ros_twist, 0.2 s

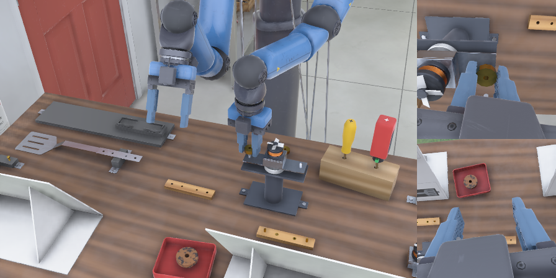R 540 -428 320, 51 -24 -82, -39 -92 3, 66. L 493 -234 163, 1 0 -100, -61 -79 0, 26. Base. Camera 1454 -437 1009, -77 8 -64, 15 99 -5

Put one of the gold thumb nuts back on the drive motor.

right_twist: {linear: {x: 0.000, y: 0.000, z: 0.000}, angular: {x: 0.00, y: 0.00, z: 0.00}}
right_gripper: {position: 0.066}
left_twist: {linear: {x: 0.003, y: -0.002, z: -0.025}, angular: {x: 0.00, y: 0.00, z: 0.00}}
left_gripper: {position: 0.019}
cmd_vel: {linear: {x: 0.000, y: 0.000}, angular: {z: 0.00}}
